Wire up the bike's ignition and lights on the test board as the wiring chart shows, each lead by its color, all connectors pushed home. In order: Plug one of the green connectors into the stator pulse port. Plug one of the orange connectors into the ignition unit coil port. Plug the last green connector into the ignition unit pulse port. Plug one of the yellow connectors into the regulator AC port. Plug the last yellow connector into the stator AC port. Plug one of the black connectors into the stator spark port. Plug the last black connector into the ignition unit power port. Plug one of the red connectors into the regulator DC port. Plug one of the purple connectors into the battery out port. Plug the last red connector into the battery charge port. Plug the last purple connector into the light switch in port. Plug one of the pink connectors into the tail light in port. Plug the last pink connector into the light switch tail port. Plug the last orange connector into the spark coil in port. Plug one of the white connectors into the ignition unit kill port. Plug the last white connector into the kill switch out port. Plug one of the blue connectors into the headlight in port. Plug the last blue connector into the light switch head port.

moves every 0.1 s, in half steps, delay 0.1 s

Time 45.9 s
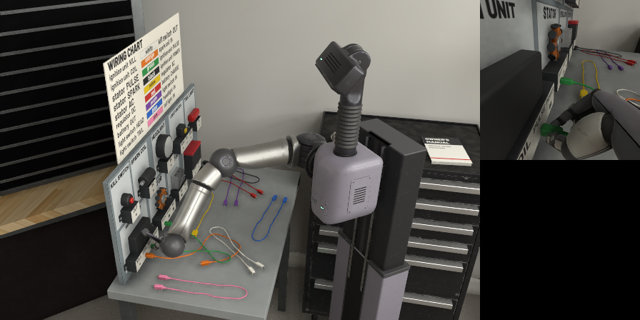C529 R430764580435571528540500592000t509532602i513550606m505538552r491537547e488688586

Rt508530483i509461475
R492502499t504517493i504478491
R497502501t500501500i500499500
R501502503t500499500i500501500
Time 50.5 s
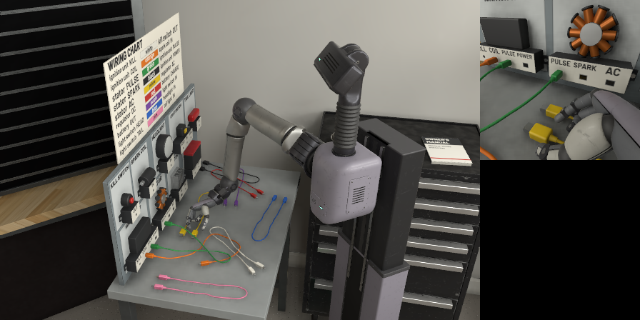C529 R460772616487568428402500518022t513516604i512563605m505536562r491534555e506672651

R498510487
hold
hold
hold
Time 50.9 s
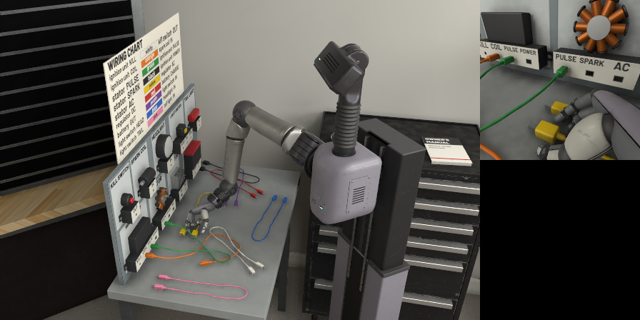C529 R460774614487568428402500518021t513516604i512563605m505536562r491534555e506675651

hold
Rt500504500i500495500
R501500496
R501500496500498500500i500495500
Rt500504500i500495500
Ri500495500
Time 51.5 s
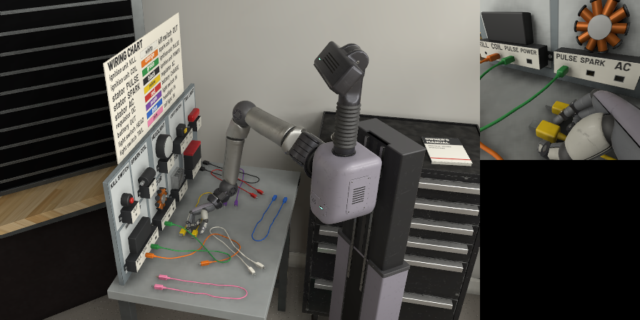C529 R460774614487568428402500518016t513519604i513558605m505536562r491534555e506675651

Rt499503500i500495500
Rt500503500i501494500
Rt500503500i501494500
Rt500504500i501494500
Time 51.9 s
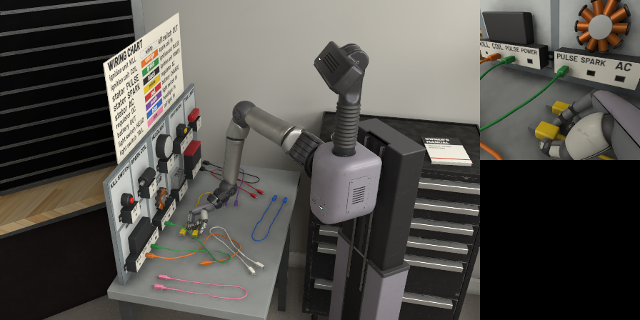C529 R460774614487568428401500517009t513522604i513553606m505536562r491534555e506675651

Rt500503499i500495498
Rt501511497i502489495m500500498r500500499
Rt502518494i503482492m500500497r500500498
Rt502520493
